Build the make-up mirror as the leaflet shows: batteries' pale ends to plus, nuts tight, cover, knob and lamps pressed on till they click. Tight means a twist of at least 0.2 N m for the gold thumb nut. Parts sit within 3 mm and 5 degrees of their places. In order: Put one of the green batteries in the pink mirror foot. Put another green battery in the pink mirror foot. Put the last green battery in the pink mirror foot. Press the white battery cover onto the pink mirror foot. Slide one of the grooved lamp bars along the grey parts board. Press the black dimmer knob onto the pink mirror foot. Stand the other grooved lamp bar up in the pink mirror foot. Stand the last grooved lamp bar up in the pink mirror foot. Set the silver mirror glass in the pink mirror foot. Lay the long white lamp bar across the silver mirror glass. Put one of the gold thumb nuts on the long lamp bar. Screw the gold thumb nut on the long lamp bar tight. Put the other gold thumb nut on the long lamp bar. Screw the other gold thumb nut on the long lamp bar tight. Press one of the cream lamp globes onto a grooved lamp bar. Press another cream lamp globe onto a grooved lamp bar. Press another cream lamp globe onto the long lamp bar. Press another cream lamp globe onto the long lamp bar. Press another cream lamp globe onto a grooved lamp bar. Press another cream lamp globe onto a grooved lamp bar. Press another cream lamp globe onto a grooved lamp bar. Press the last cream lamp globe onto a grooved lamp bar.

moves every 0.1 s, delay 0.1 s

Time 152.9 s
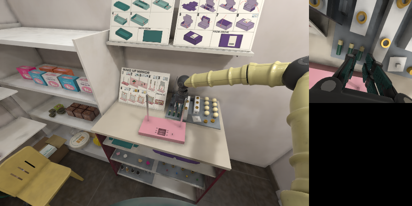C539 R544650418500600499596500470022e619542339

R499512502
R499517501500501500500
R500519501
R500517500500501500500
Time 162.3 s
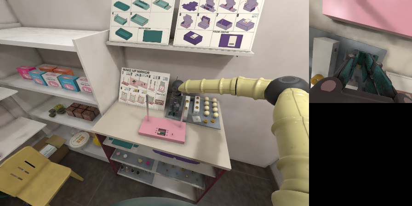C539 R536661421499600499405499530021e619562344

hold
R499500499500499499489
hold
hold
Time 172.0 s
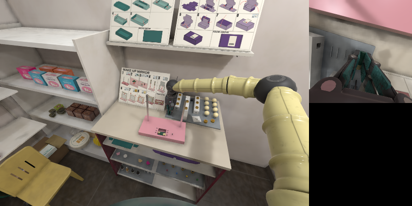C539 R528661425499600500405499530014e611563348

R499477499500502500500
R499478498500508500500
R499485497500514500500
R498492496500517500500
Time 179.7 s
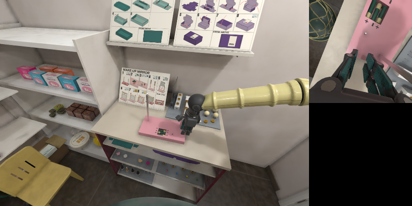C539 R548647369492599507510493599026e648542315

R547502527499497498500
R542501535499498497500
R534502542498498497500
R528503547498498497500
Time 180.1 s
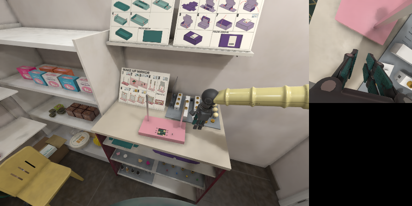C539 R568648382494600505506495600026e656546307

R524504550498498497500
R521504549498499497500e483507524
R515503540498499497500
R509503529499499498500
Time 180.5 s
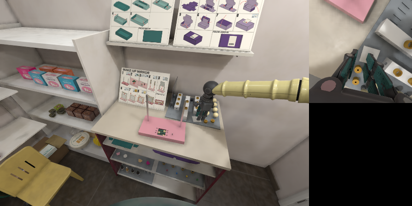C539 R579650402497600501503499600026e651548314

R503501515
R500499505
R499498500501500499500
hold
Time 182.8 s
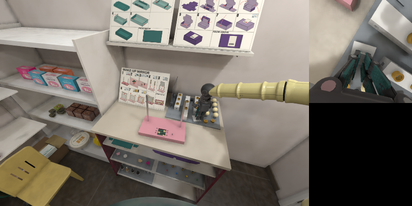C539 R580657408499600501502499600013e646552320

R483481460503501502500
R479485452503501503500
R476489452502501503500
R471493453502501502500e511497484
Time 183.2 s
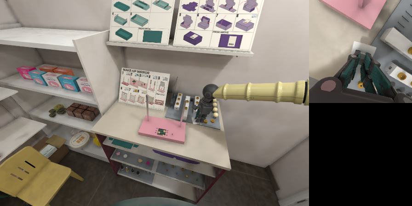C539 R573649391496600505504495600013e653546311

R466495456501501502500
R460495461500502501500
R455495468500503501500
R449496478499503500500
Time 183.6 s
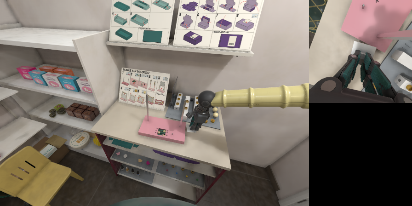C539 R557647373495600508507493600013e654544308

R446497487498503500500
R444500496497505500500e459492540
R445502504497506499500e454496542
R447507510497507499500
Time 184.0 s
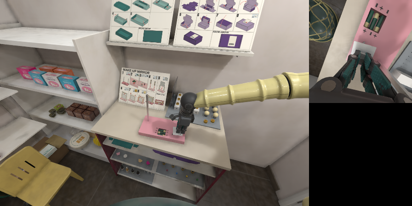C539 R538646368496600506512495599013e640538322

R450512514497507499500
R460512513497506499500
R472510509498504499500
R486505505499502500500
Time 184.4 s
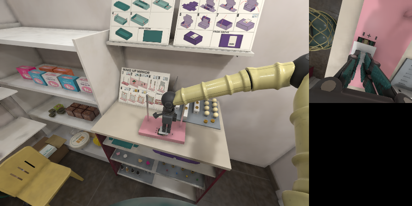C539 R516651373499600500523500597013e620539338

hold
hold
hold
R500505500499500503500
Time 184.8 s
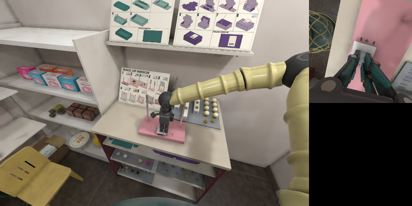C539 R513651374499600499524501597013e615540341

R500509500497501506500
R500509500497501505500
R501506500
R501503501
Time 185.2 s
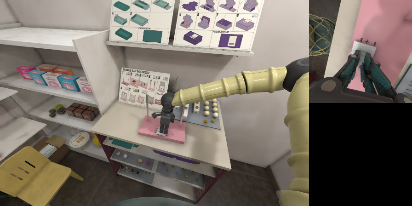C539 R513654374493600496524505597013e618544340

R502500502501500499500
R502501501502500496500
R500503500504500494500
R499507500503500495500
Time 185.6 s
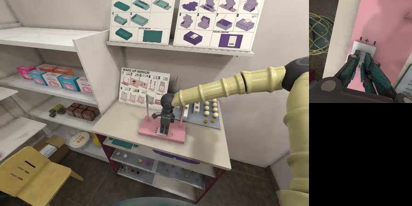C539 R514655374496600498524503597013e618543341

R498511499
R499511499
R500510500
R500504500
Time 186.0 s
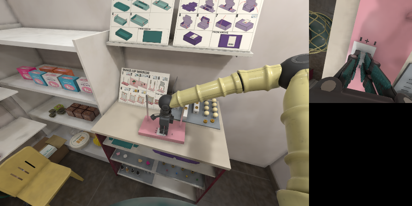C539 R513656375499600500524500597013e614542342

R500498500
R500497500
hold
hold
R499497500500500500513
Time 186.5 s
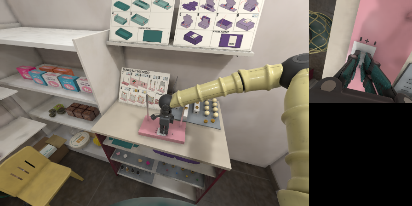C539 R514656374499600500524500597013e615541342

hold
hold
hold
hold
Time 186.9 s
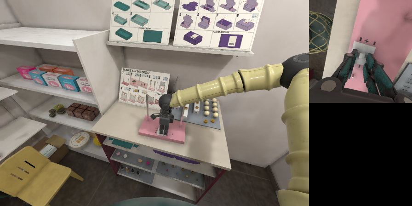C539 R514655374499600500524500597026e615541342

hold
hold
R500488500
R501477503500503500500
R504475514500509500500
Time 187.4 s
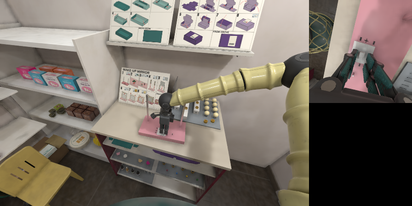C539 R514652374499600500525500597026e615540341

R507480524500515500500e503495496
R510482529500518499500
R513484529499519499500
R516486528499518500500
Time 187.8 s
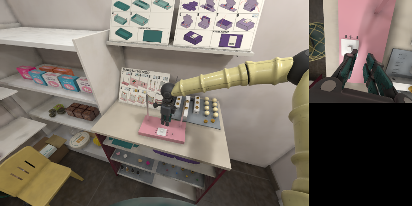C539 R516643383499600500543500590026e617536339

R519490527500518500500
R522493527500519500500
R525496527500519499526
R528497526500518499500
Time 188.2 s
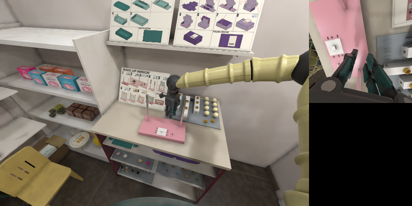C539 R526638397499600499569501572026e619535337

R530498525501518500500
R532500525501519500500
R535501525500519499500
R536502525500518499500
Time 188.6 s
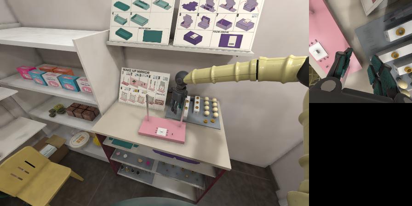C539 R540638408499600499587501550052e623536335

R537502525500518499500
R539503525500519500500
R539503525501519500500
R539504527501518499500
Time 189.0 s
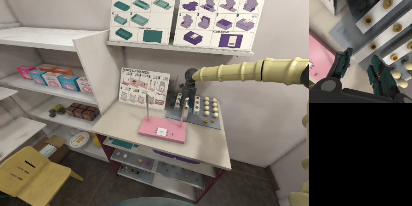C539 R556639420499600499597501523052e627538333

R538505528501518499500
R536507529501518499500
R535509531501518500500
R534511533501518500500
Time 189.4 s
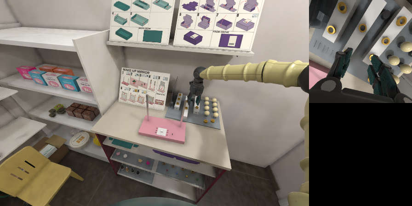C539 R573642432499600499600501496052e628542334

R531512532501518500500
R524511527501514499500
R516508519501510499500
R508504510
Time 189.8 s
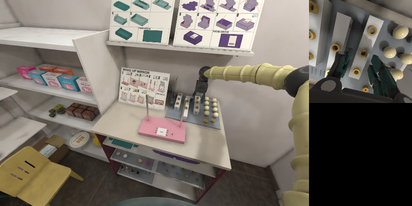C539 R585647445499600500596501472052e624549338

hold
hold
hold
R499499500500500500500
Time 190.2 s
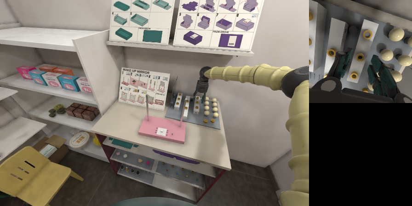C539 R587647447499600500595501470052e623550339

hold
R499503500
R499510500
R499516500
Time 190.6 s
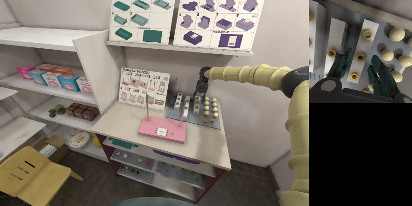C539 R586648447499600500595501470052e623550339

R499519500
R499519500
R499516500
R499511500
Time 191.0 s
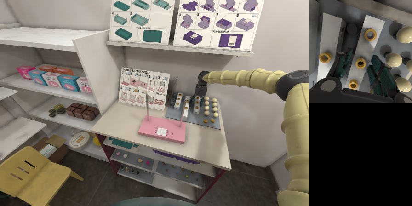C539 R586656447499600500595501470052e622554341

hold
hold
R500499499500501500460
R500499499500501500460
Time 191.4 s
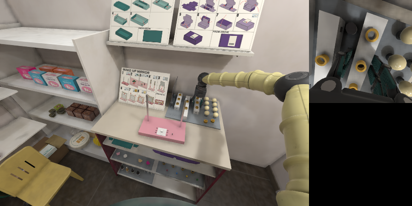C539 R586659447499600500595501470052e622556341

R500499500500500500460
R499499500500500500490
R499499500500500500490
R499499500500500500490
hold
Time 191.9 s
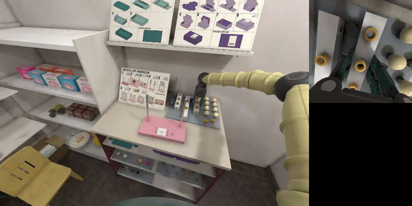C539 R586659447499600500595501469039e622556341

hold
R500499499
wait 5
R499498500
hold
hold
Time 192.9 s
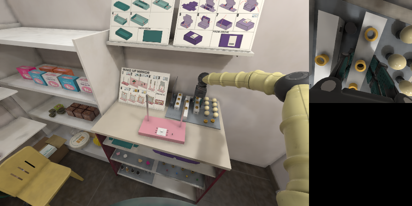C539 R586658447499600500595501469039e622556341

hold
R497496494
R495493488
R494494480
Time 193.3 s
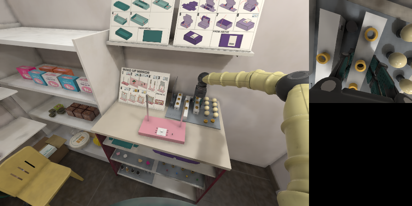C539 R586658445499600500595501469039e623555340

R492497475
R491498473
R491500474
R493502480
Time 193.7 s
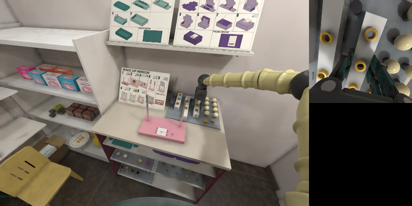C539 R582657435499600501595501469039e628550336

R495504486
R497503493
hold
hold
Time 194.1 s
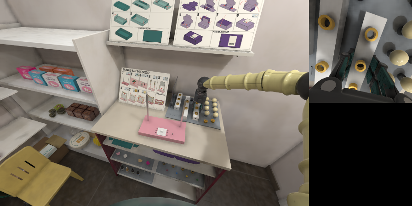C539 R581658430499600500595501469039e631548333

hold
R499499500500500500512
hold
hold
hold
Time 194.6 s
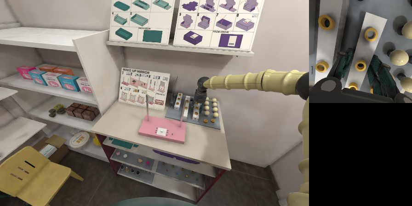C539 R581658430499600500595501469049e631549334

hold
hold
R499488499
R499477499
R500472500500496500500
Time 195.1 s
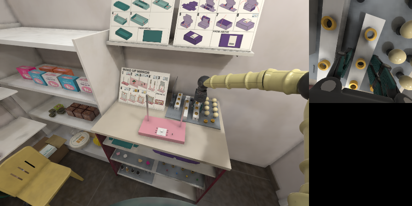C539 R580655429499600500595501469052e631548333

R500476501500491500500
R500484502500486500500
R500493503500484500500
R500496503500483500500
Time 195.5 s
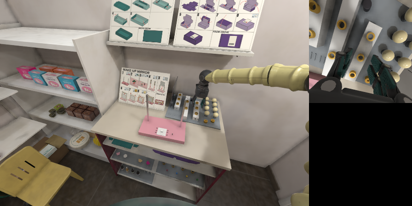C539 R581646430499600500599501485052e632544331

R500496504500482500500
R500496505500482499500
R500496506500482499500
R499496508500482500500
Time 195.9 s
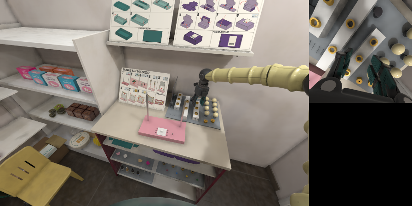C539 R581645432499600500599501512052e632545332

R500497509499482500500
R501497510500482500500
R501497512500482500482
R501497514500483500500
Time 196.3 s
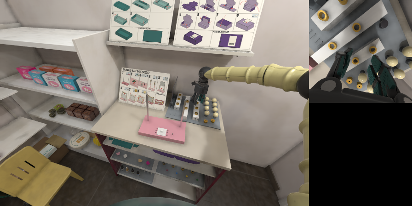C539 R581643436499600500592501538052e631547333

R500498515500483500500
R500499517500482500500
R501498519501482500500
R502500521501482500500
